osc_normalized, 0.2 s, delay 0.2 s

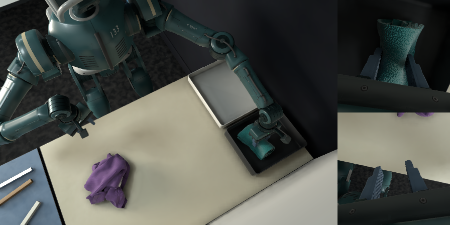R 298 -186 918, 0 9 -100, 41 -91 -8, 41. L 654 415 806, 22 -1 -98, -2 -100 0, 42. Base. Camera 747 -44 1807, -36 17 -92, 47 88 -2

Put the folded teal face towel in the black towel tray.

[0.000, 0.000, 0.000, 0.000, 0.000, 0.000, 0.25, 0.001, 0.015, -0.010, -0.001, -0.001, -0.003, -0.02, 0.000, 0.000, 0.000]
